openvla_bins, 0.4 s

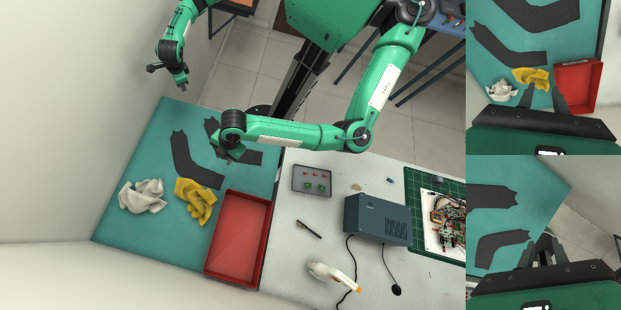R -227 -314 928, -4 22 97, -43 -88 18, 36. L -32 13 764, -16 46 87, 81 57 -15, 36. Base. Camera 1020, 10 -36 -93

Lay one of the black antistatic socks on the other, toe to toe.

123 140 137 125 128 131 84 125 137 148 124 124 124 84 128 128 128
